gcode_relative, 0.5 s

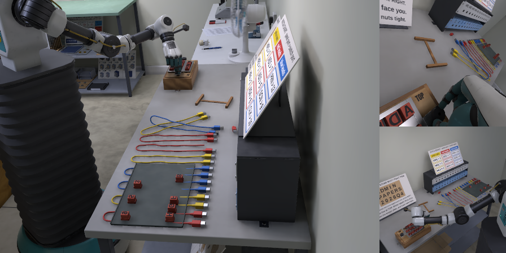R 561 -290 927, 1 0 -100, -43 -91 0, 9, tips 14 31 124, 16 64 125, 6 45 63, -10 42 56, -22 42 51. Base. Camera -581 -1591 1570, 59 65 -48, 71 -70 -7

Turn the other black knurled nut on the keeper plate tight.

G91 G1 X0.7 Y1.0 Z0.3 A0.0 B-0.1 C-0.5 S0.0
M100 (thumb) 1.0 0.4 0.2
